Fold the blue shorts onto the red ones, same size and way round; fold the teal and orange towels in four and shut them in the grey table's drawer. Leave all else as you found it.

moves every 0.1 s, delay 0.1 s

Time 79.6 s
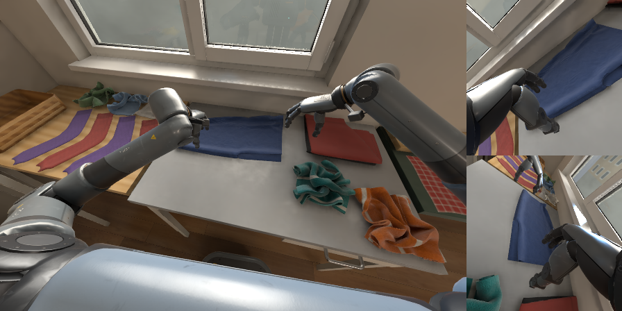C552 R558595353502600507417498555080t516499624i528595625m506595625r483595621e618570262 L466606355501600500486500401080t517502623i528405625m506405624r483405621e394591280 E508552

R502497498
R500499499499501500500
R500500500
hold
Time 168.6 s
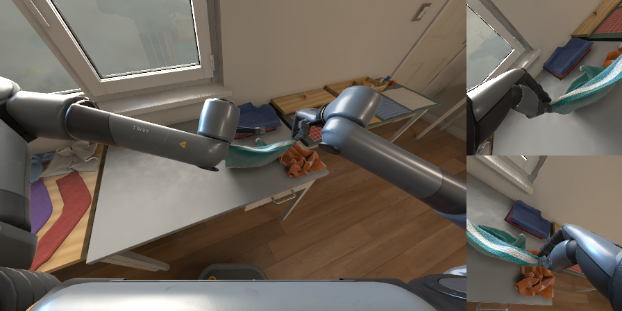C550 R552593348499600510490490599000t515540624i524554626m506546623r487548621e620574260 L492593342499600510510510401000t516464625i524450625m506448625r487452621e405538299 E500550

R491470505504501500500 L489469507504501501500
R490468505504501500500 L488466508504501500500
R490467504504501500500 L488467508504501500500e488484486
R490467504504501501500 L487467507504501500500
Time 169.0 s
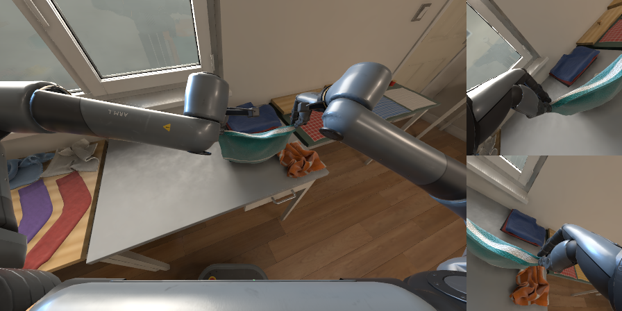C550 R549580351499599515492485598000t515540623i524554626m506546623r487548621e618572266 L487580345499599515508515402000t516464625i524450625m506448625r487452621e401533294 E500550

R489467503505501501500 L487466506504501500500
R488467502505502500500e495487517 L487466505505501500500
R487467501505502500500 L486466505506502500500
R487466501506502500500 L485467505506502501500
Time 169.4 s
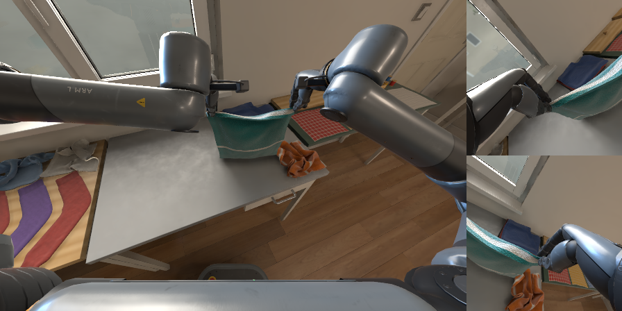C550 R544565352499597523495477597000t515540623i524554626m506546623r487548621e615567274 L481565348500597522506522403000t516464625i524449625m506448625r487452621e396527288 E500550

R486467500506501500500 L485467504505502501500
R486467499506501500500 L485467503505501500500e489490482
R485468499506502501500 L484468503506501500500i499518492e489491481
R485470498505502501500 L485471502506502500500
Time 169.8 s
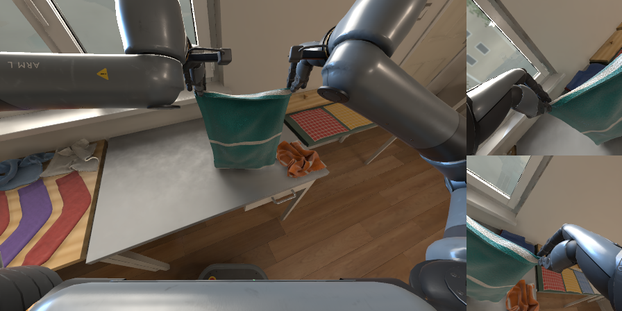C550 R538552352499595530496470595000t515540623i524554626m506546623r487548621e611561282 L475552350499596529504529405000t516464625i524449625m506448625r487452621e391523280 E500550

R486473498504501500500 L486474501505501500500
R489480498504501500500 L489480501503501500500
R493486499503501500500 L493486501502501500500
R497493499 L497492500
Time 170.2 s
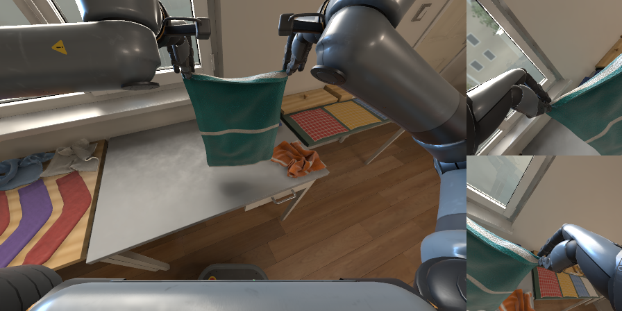C550 R532539352499593537499463593000t515540623i524554626m506546623r487548621e606556289 L469540351500593536502536407000t516464625i524449625m506448625r487452621e387521274 E500550

L499497500501500500500
hold
R500500500
hold
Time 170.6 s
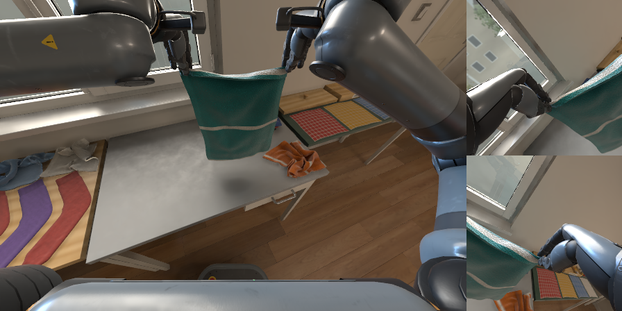C550 R532538352499593538499462593000t515540623i524554626m506546623r487548621e605555291 L468538351500593538501538407000t516464625i524449625m506448625r487452621e386521272 E500550

hold
hold
hold
B500500502
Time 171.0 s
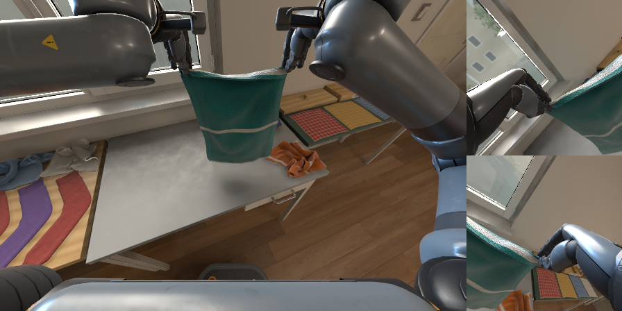C550 R532538352499593538499462593000t515540623i524554626m506546623r487548621e605555291 L468538351500593538502538407000t516464625i524449625m506448625r487452621e386521272 E500550

B500500511
L500500500 B500500525
B500500540
R497499500 L497500499 B500500552
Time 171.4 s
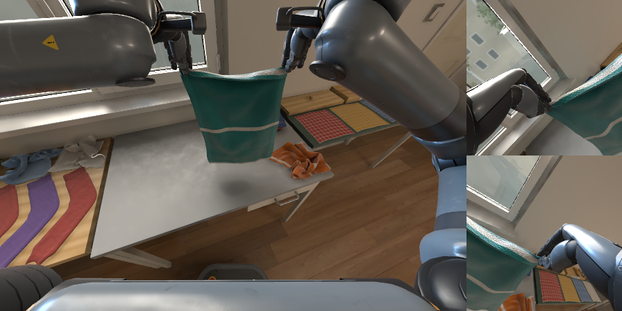C550 R532538352499593538499462593000t515540623i524554626m506546623r487548621e604555290 L468538351500593538501538407000t516464625i524449625m506448625r487452621e386521273 E500550

B500500561
L498500499 B500500567
R499500499 B500500571
B500500574
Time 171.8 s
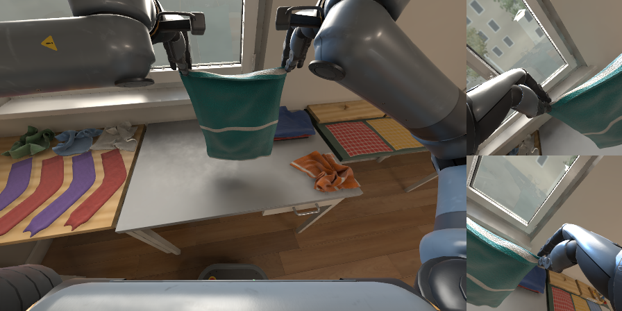C550 R531538352499593538499462593000t516540623i524554626m506546623r487548621e607555288 L468539351500593537502537407000t516464624i524450625m506448626r487452621e388521275 E500550

B500500573
B500500570
B500500565
B500500557
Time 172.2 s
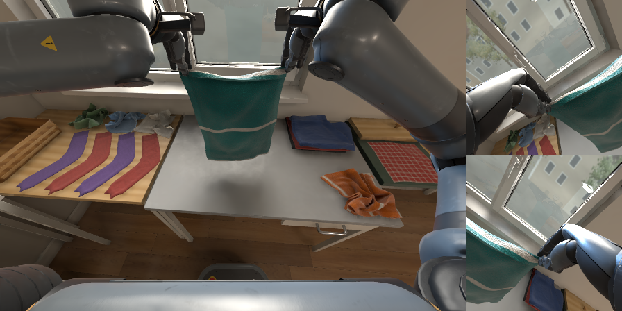C550 R531538352499593538499462593000t516540623i524554626m506546623r487548621e607555288 L468539351500593538502538407000t515464624i524450625m506447626r487452621e388521275 E500550

B500500546
B500500534
R502500500 B500500521
L502499500 B500500508
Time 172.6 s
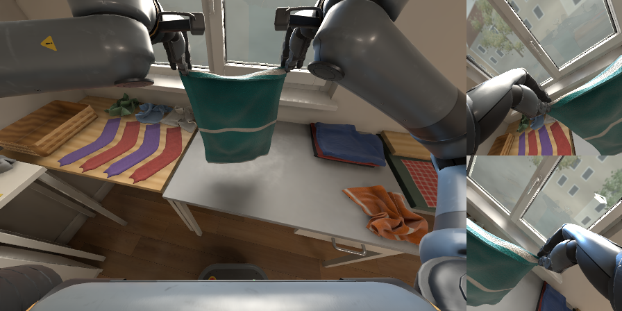C550 R531538352499593538499462593000t516540623i524554626m506546623r487548621e606555290 L468539351500593538501538407000t515464624i524450625m506447626r487452621e387521273 E500550

R503500499 L503499500
hold
L501500500
R499499500 L499500500
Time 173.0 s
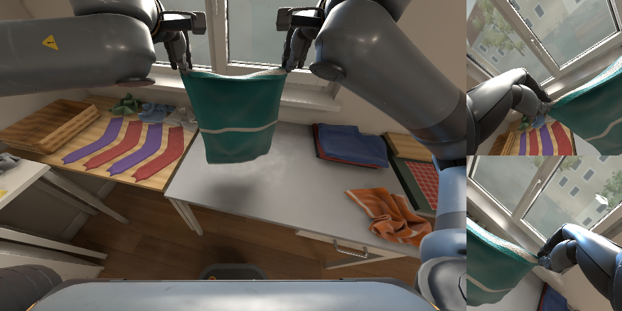C550 R532538351499593538499462593000t516540623i524554626m506546623r487548621e605555291 L468538351500593538501538407000t515464624i524450625m506447626r487452621e386521272 E500550

hold
hold
hold
hold
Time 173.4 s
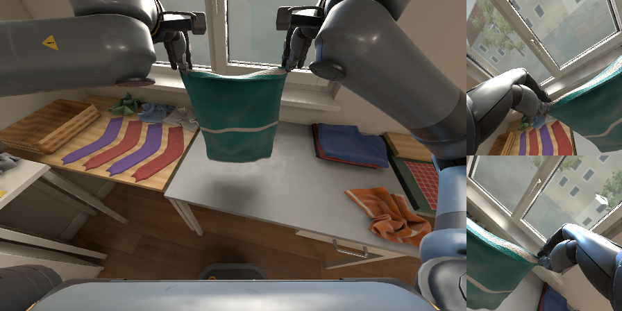C550 R532538351499593538499462593000t516540623i524554626m506546623r487548621e605555291 L468538351500593538501538407000t515464624i524450625m506447626r487452621e387521273 E500550

hold
hold
hold
hold
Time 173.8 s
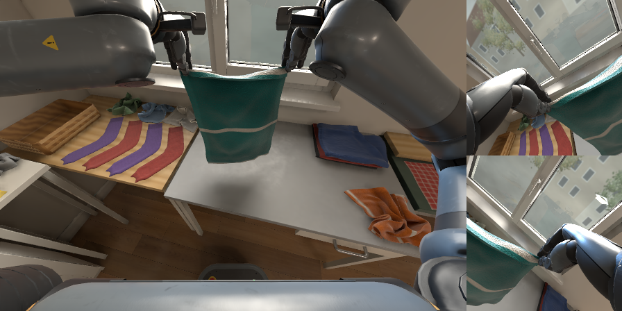C550 R532538351499593538499462593000t516540623i524554626m506546623r487548621e605555291 L468538351500593538501538407000t515464624i524450625m506447626r487452621e386521273 E500550

hold
E500497
E500484
E500469
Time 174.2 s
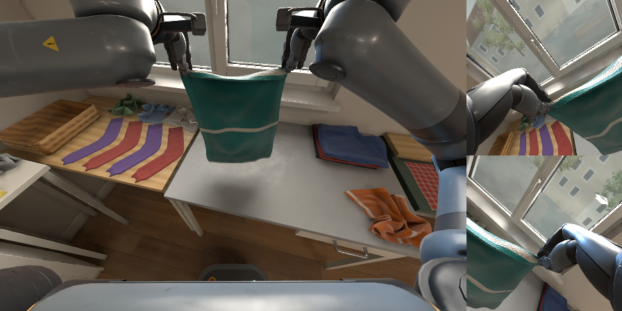C550 R532538351499593538499462593000t516540623i524554626m506546623r487548621e605555291 L468539351500593538501538407000t515464624i524450625m506447626r487452621e386521272 E500550

E500466
hold
hold
hold
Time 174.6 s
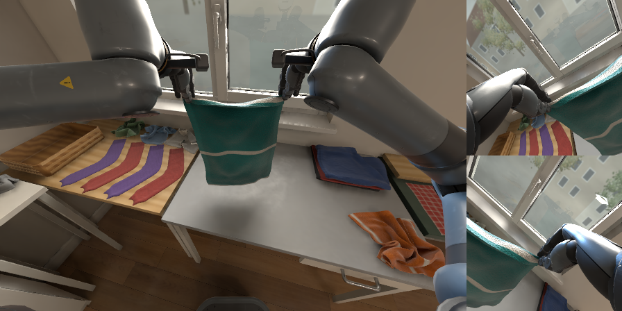C543 R532541350499593538499462593000t516540623i524554626m506546623r487548621e605558289 L468541350500593538501538407000t515464624i524450625m506447626r487452621e386524271 E500543

hold
hold
hold
hold
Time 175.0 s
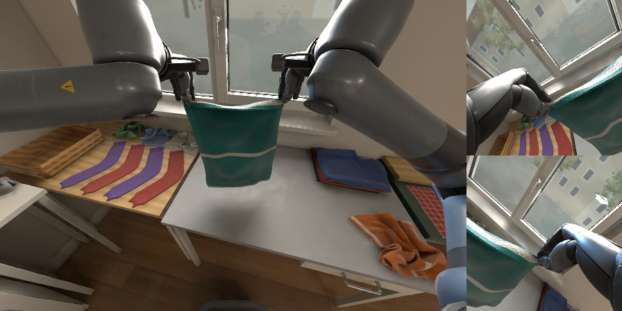C542 R532541350499593538499462593000t516540623i524554626m506546623r487548621e605558289 L468541350500593538501538407000t515464624i524450625m506447626r487452621e387524271 E500542

hold
hold
hold
B497500500
B487500500
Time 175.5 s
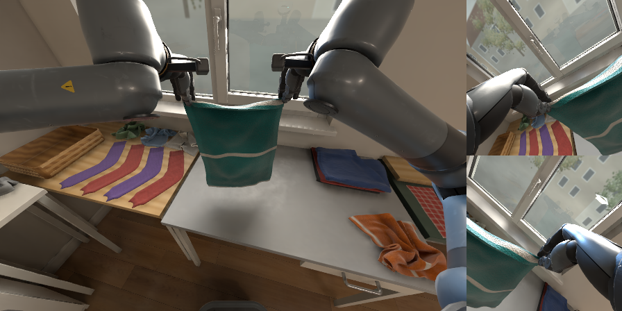C542 R532541350499593538499462593000t516540623i524554626m506546623r487548621e605558289 L468541350500593538501538407000t515464624i524450625m506447626r487452621e387524271 E500542

B471500500
B457500500
B451500500
B452500500
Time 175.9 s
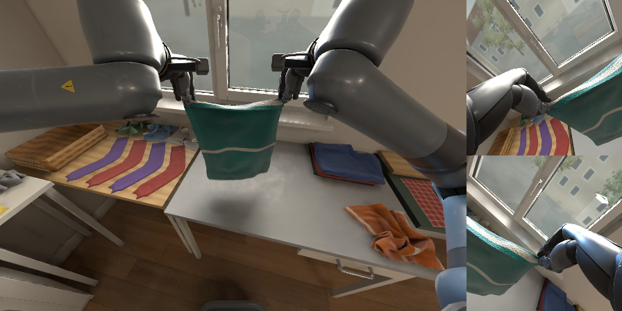C543 R532542350499593537499463593000t516540623i524554626m506546623r487548621e605558291 L468542349500593537501537407000t515464624i524450625m506447626r487452621e387524273 E500542

B460500500
B475500500
hold
hold
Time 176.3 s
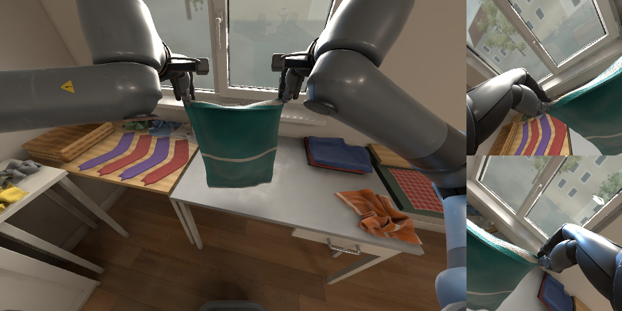C542 R532541350499592538499462592000t516540623i524554626m506546623r487548621e605558291 L468541350500592538501538408000t515464624i524450625m506447626r487452621e386524273 E500542

hold
hold
hold
hold
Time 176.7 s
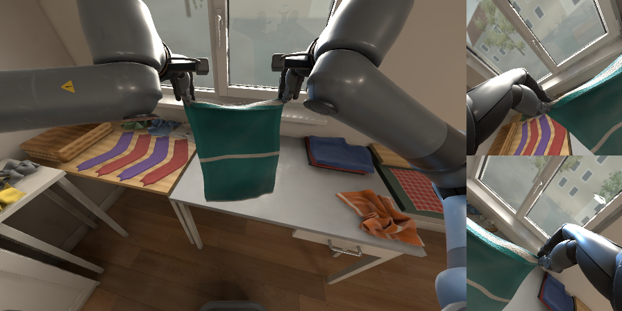C543 R532541350499593537499463593000t516540623i524554626m506546623r487548621e605558289 L468542350500593537501537407000t515464624i524450625m506447626r487452621e387524271 E500542

hold
hold
hold
hold
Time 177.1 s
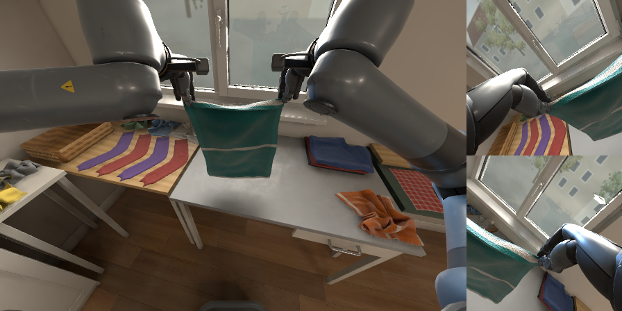C543 R532541350499593538499462593000t516540623i524554626m506546623r487548621e605558289 L468541349500593538501538407000t515464624i524450625m506447626r487452621e387524271 E500542

hold
hold
hold
hold
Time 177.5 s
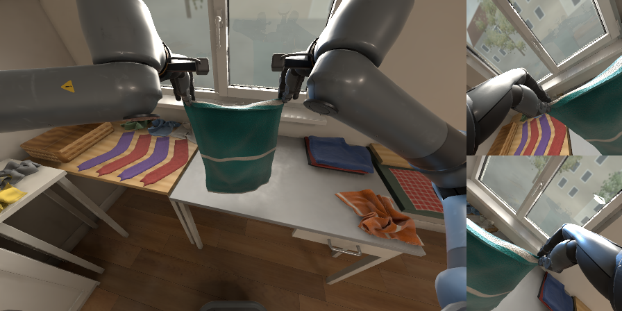C542 R532541350499593538499462593000t516540623i524554626m506546623r487548621e605558289 L468541350500593538501538407000t515464624i524450625m506447626r487452621e387524272 E500542

hold
hold
hold
hold
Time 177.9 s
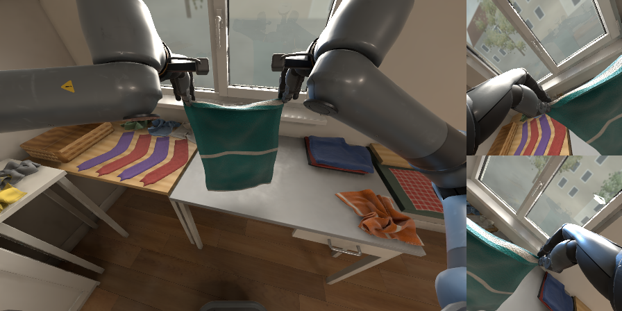C542 R532541350499593538499462593000t516540623i524554626m506546623r487548621e605558289 L468541350500593538501538407000t515464624i524450625m506447626r487452621e387524271 E500542

hold
Le500507505
Le500516511
L500500500e500521514
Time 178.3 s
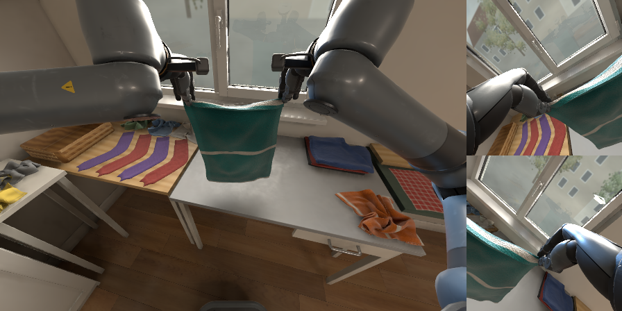C542 R532541350499593538499462593000t516540623i524554626m506546623r487548621e605558289 L468541350500593538501538407000t515464624i524450625m506447626r487452621e386525272 E500542

Le501524515
Le504526517
L501500500e505528518
Le507528518
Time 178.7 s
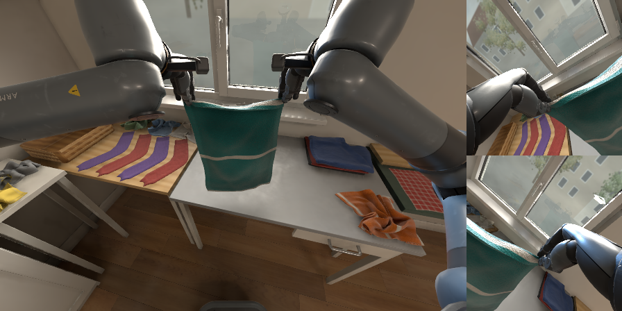C542 R532541350499593538499462593000t516540623i524554626m506546623r487548621e605558289 L468541350500593537501537407000t515464624i524450625m506447626r487452621e387536279 E500542

Le508529517
Le512531518
L500499499e514533519
Le518533518
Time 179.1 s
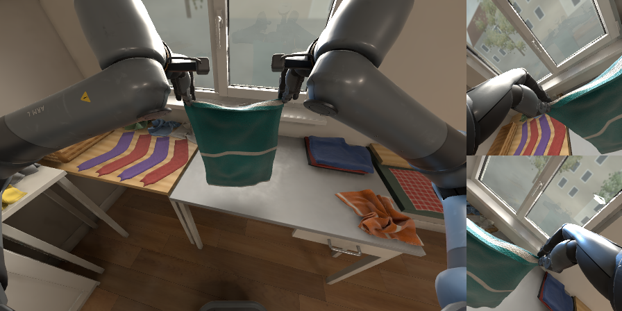C542 R532541350499593538499462593000t516540623i524554626m506546623r487548621e605558289 L469542350500593537501537407000t515464624i524450625m506447626r487452621e391549287 E500542

R498500498 L499500499e515528513
R494499495499501500500 L494500498500501500500e505518503
R487499491499502500500 L488500496499502500500e493508493
R480499486499503500500e490487510 L481500494498503500500e487504487
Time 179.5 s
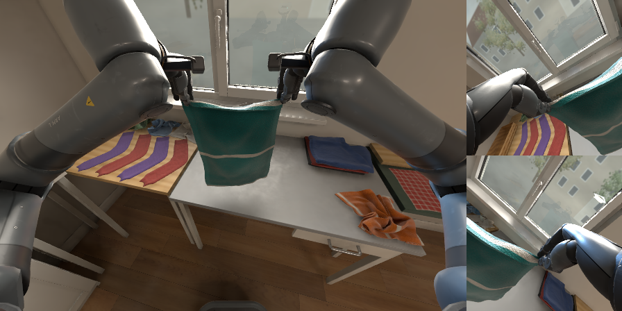C543 R530541349499593537500463593000t516540623i524554626m506546623r487548621e604557290 L466541349501593537500537407000t515464624i524450625m506447626r487452621e395561291 E500542

R476500484498503500500e491475507 L477500493498503500500
R476501483497504500500e493470506 L476501492498504501500
R478502483497504500500e490471506 L478502492498504501500
R478502483497504500500e489470505 L479503493497504500500
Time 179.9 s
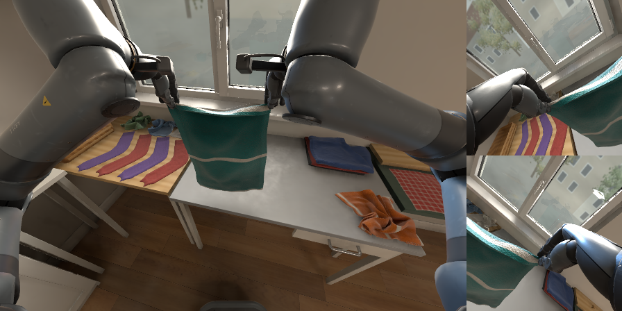C542 R520542342501594534506466594000t516540623i524554626m506546623r487548621e600548294 L457542346502594534495534406000t515464624i524450625m506447626r487452621e390563284 E500542

R478503483497504500500e486470505 L478503493497504500500
R478504482497504500500e485471504 L478504493497504501500
R478505482497505500500e484470503 L479505493497505501500
R479506481497505500500e482471502 L481507492496505500500
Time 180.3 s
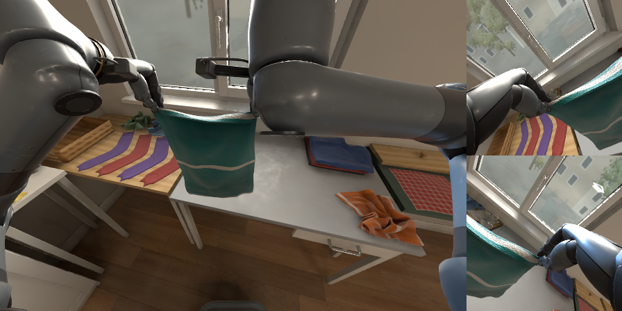C542 R511544334504595530512470595000t516540623i524554626m506546623r487548621e594535296 L448544342504595530488530405000t515464624i524450625m506447626r487452621e384568277 E500542

R481508481497505500500e482472500 L483508492496505500500
R483511482497505500500e483474499 L485511493497505501500
R485515483497504501500e486476497 L487515493497504501500
R488519485497503501500e489478495 L490519494497503501500
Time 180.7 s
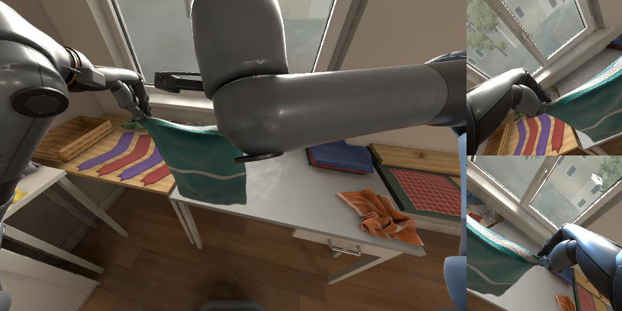C542 R502548326506597525519474595000t516540623i524554626m506546623r487548621e586523296 L441548339505597525481525405000t515464624i524450625m506447626r487452621e382574270 E500542

R490521487497503501500e490480494 L492522495497503501500
R493524490497503501500e490483494 L494524495497503501500
R495526493498503500500e492484494 L496526496498503501500
R498527496e494491497 L498527498
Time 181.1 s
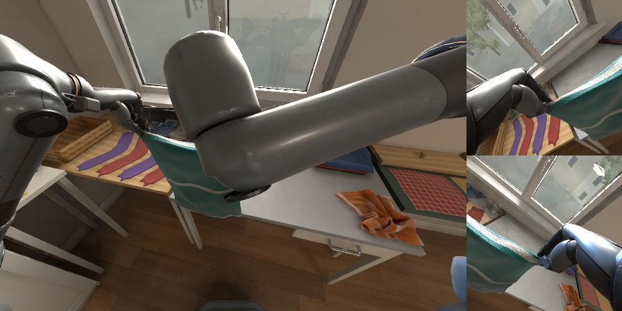C542 R499557321505598521524478595000t515540623i524554626m506546623r487548621e581514294 L437557337505598521476521405000t515464624i524450625m506447626r487452621e381582264 E500542

R499527498e496501503 L500527499
R500526499e497507507 L501526499e505520485
R501525501e498509507 L501525500e520536497
R502523506 L502523506500500499500e523535502
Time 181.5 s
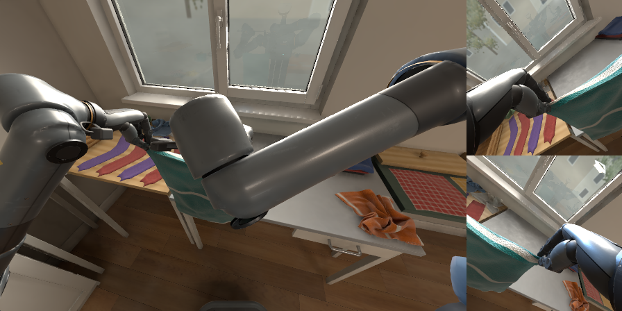C542 R498571320506598520525479594000t515540623i524554626m506546623r487548621e579513295 L437571336505598520475521405000t515464624i524450625m506447626r487452621e382590257 E500542

R504521512501500500500 L505521512501500499500
R506516519 L506516519
R507511524502500500500 L507512523501500500500
R507510526 L507509526
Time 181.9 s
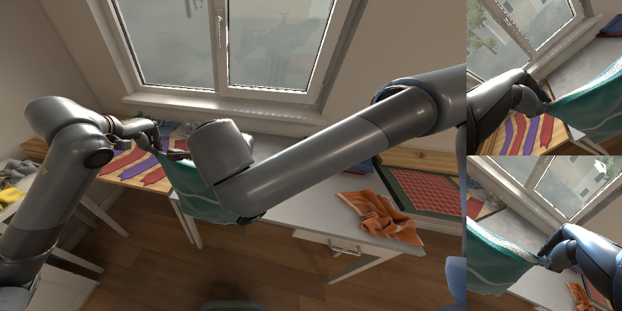C542 R499578325506598521525478594000t515540623i524554626m506546623r487548621e579518297 L438578341506598521475522406000t515464624i524450625m506447626r487452621e389600257 E500542

R508509526501500500500 L508509526502500500500
R508509525501500500500 L508509525
R507510525502500500500e504506501 L507510525502500500500
R507511525502500500500e504509502 L507510525
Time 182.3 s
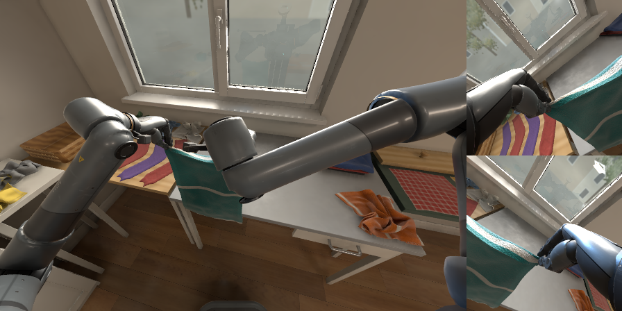C543 R502582336506597523525477594000t516540623i524554626m506546623r487548621e582522298 L441583352506597522475523406000t515464624i524450625m506447626r487452621e391599263 E500542

R507510525e505513503 L507511524502500499500
R507511525502500500500 L507511524502500499500
R507511525 L508511525502500500500
R507511524502500499500 L508510525502500500500
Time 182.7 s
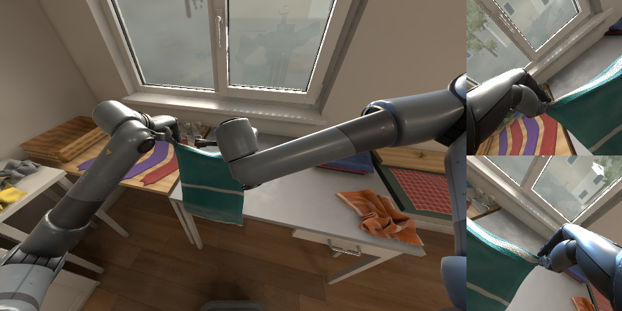C542 R506588349507597525525474593000t516540623i524554626m506546623r487548621e584526299 L445588365507597525475526407000t515464624i524450625m506447626r487452621e394599268 E500542

R507510524 L507510525502500499500
R507510525502500500500 L507510525502500499500
R507510526 L507510525502500500500
R507510525502499500500e499505502 L507510525502500500500
